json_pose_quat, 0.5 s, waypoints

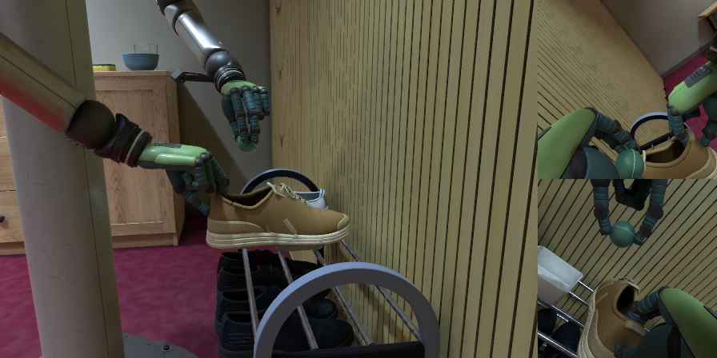R 303 -31 537, 37 12 -92, 88 29 39, 3, tips 15 38 124, 23 57 124, 10 56 125, -10 41 57, -21 40 52. L 333 73 635, 25 -36 -90, -48 76 -44, 31, tips 15 -26 125, 22 -71 128, 4 -73 132, -9 -33 67, -20 -33 62. Camera 536 -641 727, -21 95 -22, 98 21 -2
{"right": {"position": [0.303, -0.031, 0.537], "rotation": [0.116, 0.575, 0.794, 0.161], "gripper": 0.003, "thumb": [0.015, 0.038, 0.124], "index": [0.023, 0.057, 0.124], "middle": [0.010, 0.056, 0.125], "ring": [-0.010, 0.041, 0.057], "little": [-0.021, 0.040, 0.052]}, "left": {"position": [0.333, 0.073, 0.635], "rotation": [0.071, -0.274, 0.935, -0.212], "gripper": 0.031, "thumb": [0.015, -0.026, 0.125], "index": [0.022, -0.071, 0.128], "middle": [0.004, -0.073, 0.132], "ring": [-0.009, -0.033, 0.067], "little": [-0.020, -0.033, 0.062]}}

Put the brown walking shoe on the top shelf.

{"right": {"position": [0.294, -0.030, 0.553], "rotation": [0.133, 0.572, 0.788, 0.183], "gripper": 0.000, "thumb": [0.019, 0.063, 0.113], "index": [0.022, 0.050, 0.122], "middle": [0.005, 0.039, 0.115], "ring": [-0.010, 0.043, 0.056], "little": [-0.021, 0.042, 0.051]}, "left": {"position": [0.327, 0.064, 0.637], "rotation": [0.065, -0.273, 0.934, -0.223], "gripper": 0.016, "thumb": [0.015, -0.034, 0.123], "index": [0.022, -0.069, 0.127], "middle": [0.004, -0.068, 0.131], "ring": [-0.009, -0.032, 0.068], "little": [-0.019, -0.034, 0.062]}}
